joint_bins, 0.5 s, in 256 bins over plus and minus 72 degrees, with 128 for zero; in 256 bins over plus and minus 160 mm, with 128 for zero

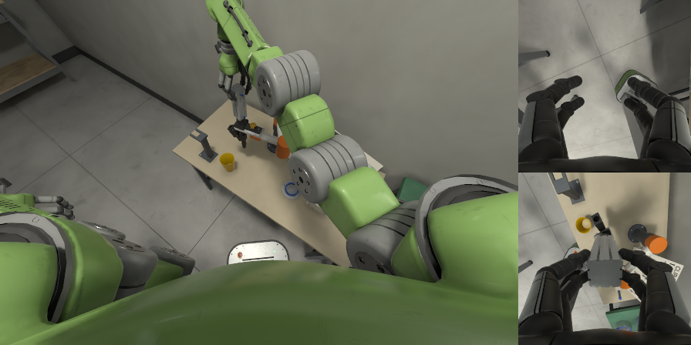R joints -21 77 23 1 44 -126 119, 671 29 1213, 0 -1 -100, 59 -80 0, 38, tips 18 -27 146, 18 27 146, -18 28 147, -18 -27 146. L joints 66 -1 83 37 107 163 157, 267 616 1119, 0 0 -100, 44 -90 0, 65, tips 18 40 146, 18 -40 146, -18 -40 146, -18 40 146. Torso joints 832. Base. Camera 98 -3 1659, 45 -4 -89, -9 -100 0

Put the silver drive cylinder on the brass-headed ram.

128 131 124 129 128 128 201 48 128 128 128 128 128 128 128 128 128 128 128 128 128 128 128 128 128 128 128 132 128 128 128 128 128 128 128 128 128 128 128 128 128 128 128 128
